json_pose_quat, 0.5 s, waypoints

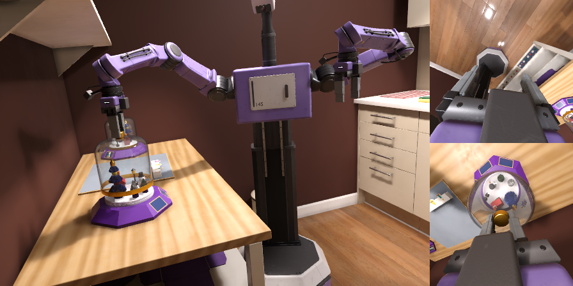R 558 -541 275, 0 -2 -100, 100 5 0, 33. L 362 249 303, 0 0 -100, 71 -71 0, 94. Base. Camera 1511 -90 459, -96 -13 -24, -11 99 -10
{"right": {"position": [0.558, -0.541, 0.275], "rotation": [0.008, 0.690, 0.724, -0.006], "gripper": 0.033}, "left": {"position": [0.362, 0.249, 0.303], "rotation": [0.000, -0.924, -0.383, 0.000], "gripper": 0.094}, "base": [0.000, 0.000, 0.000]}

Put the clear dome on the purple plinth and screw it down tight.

{"right": {"position": [0.558, -0.541, 0.261], "rotation": [0.008, 0.674, 0.739, -0.006], "gripper": 0.000}, "left": {"position": [0.361, 0.250, 0.303]}}
